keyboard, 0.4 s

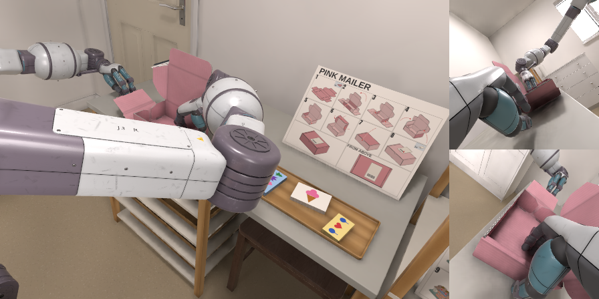R -63 616 887, 5 100 4, -78 2 62, 68, tips 21 13 153, 30 102 155, 5 102 154. L -348 598 1117, 58 68 -45, -53 73 42, 9, tips 22 -43 153, 30 -73 154, 6 -73 154. Base. Camera 641, 5 60 80, 100 -9 0

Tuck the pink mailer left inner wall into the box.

R> z4 L> f1
